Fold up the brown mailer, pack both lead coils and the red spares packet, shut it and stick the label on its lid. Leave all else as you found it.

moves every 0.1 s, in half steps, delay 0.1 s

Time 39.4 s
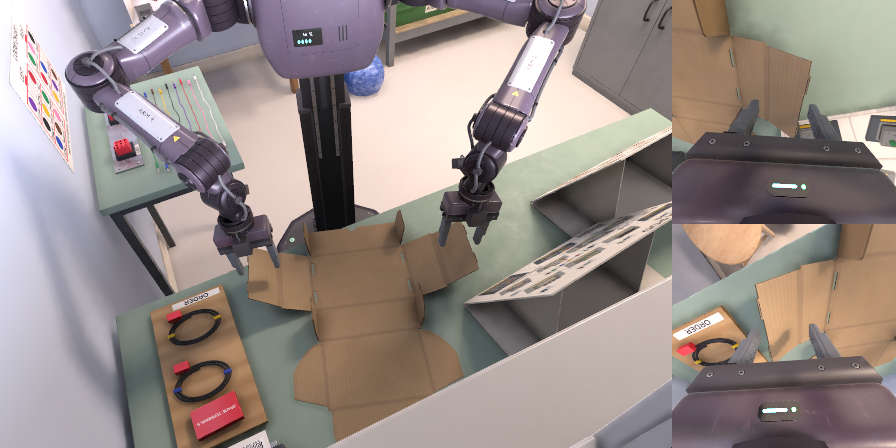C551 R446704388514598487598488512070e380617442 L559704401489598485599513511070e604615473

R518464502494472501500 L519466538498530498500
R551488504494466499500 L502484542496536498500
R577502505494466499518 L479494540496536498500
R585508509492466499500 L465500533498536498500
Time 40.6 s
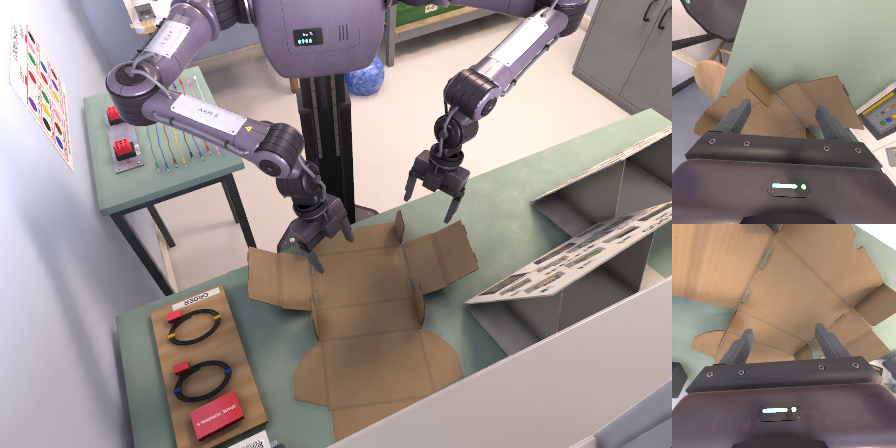C551 R496705393527595488558493581088e408619427 L537702422481598490573507432094e605614476

R571534510492466499500 L454508524496536498500
R559552509492466499500 L456514526498536498500
R547564508492466497500 L462522521498536500500
R535572505492466497500e544528500 L473536514496536500500
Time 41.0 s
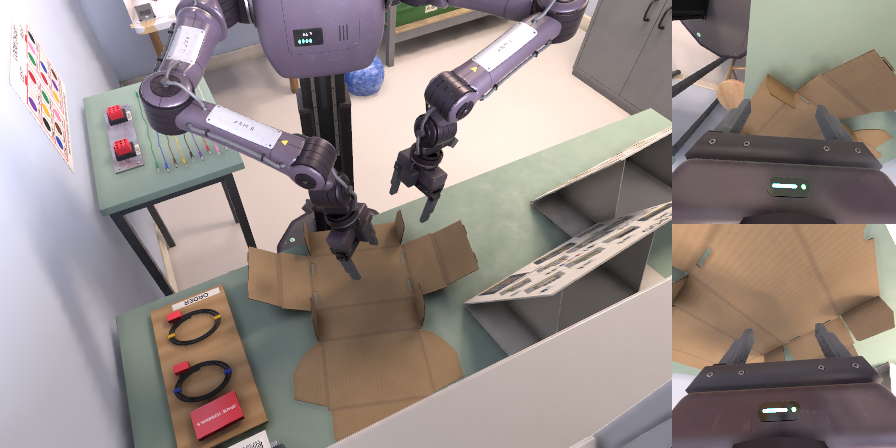C551 R508716394531595490538497593088e420625425 L530705426480598493554505416094e602615471

R526572504492468499500e544526502 L485546507496536498500
R514554505496482498500 L492550503496536498500
R502534504 L496550502496536498500
R496526502 L498550504496536498500
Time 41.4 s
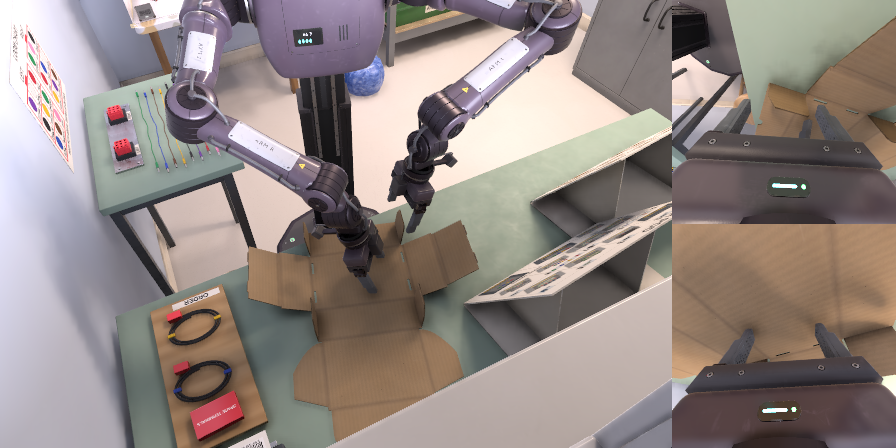C551 R512728395533594492523500597088e426630426 L528716427479598496528502404094e599619467

R496526502 L498546502496534498500
R496528502 L500530500498520500500
R496528502500500502500 L502510496500506500500
hold
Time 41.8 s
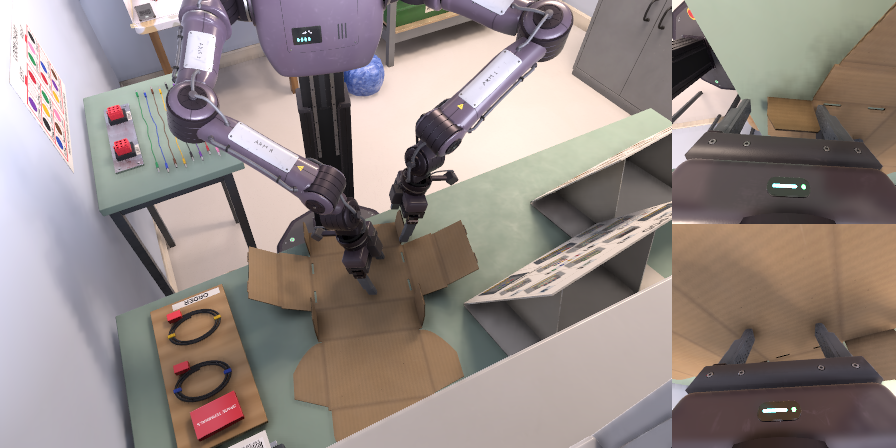C551 R512728395534594492523500597088e426630426 L527723428479598498512500401094e597622465

hold
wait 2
L500500498
L500500496
hold
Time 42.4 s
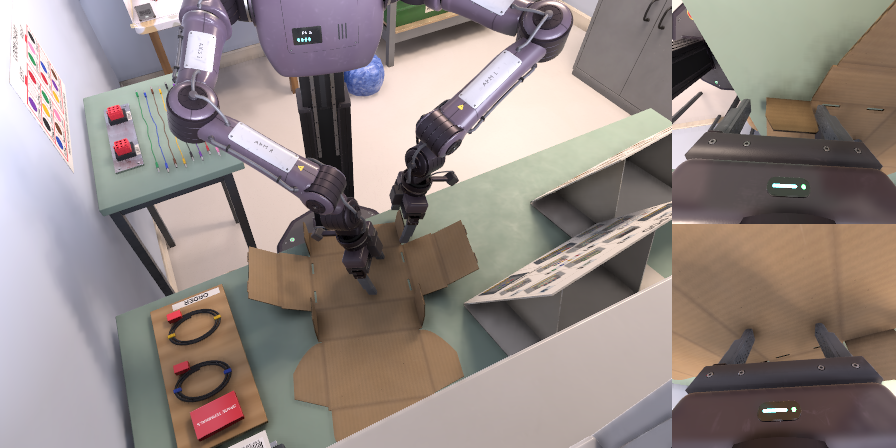C551 R512728395534594492523500597088e426630426 L527723427480598498512500401094e597622465

hold
L502490478
L502476458
L504460449e488476483
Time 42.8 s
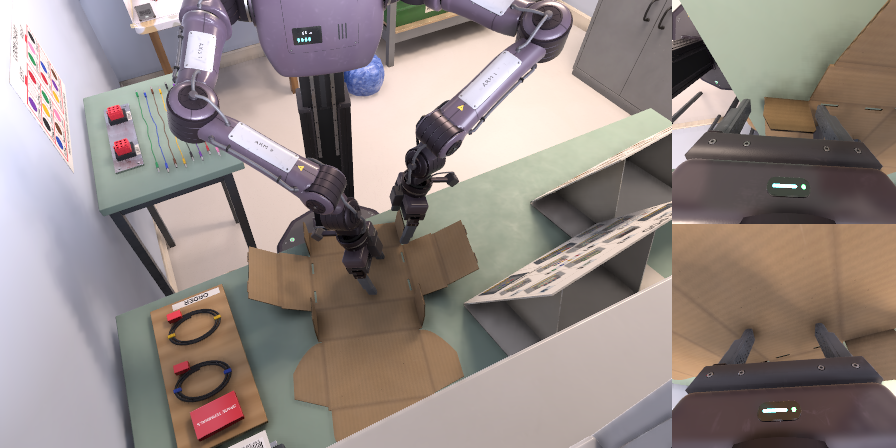C551 R512728395534594492523500597088e426630426 L528720422480598498512500401094e596621464

L506450449e488470483
L507452437e482474477
L506466425498500500491e476482474
L505482423
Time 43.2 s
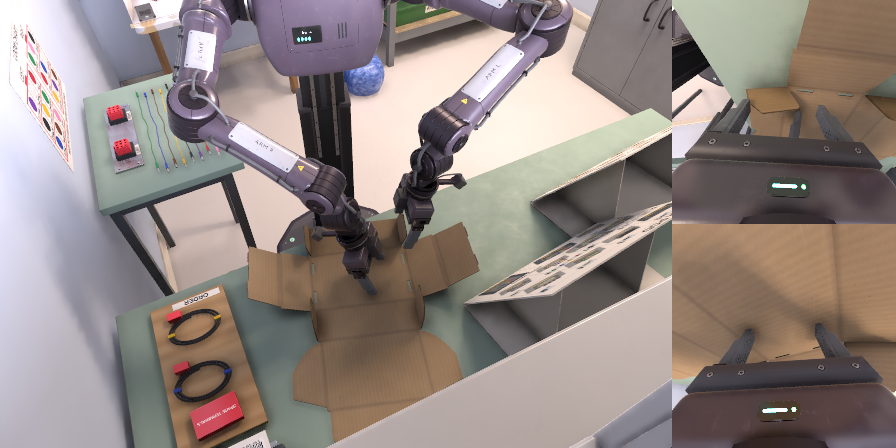C551 R512728394534594492524500597088e426630426 L529710410479598499511501401094e592615459

L506498429498500500486
L505512439
R496528504 L506520449
L504516472
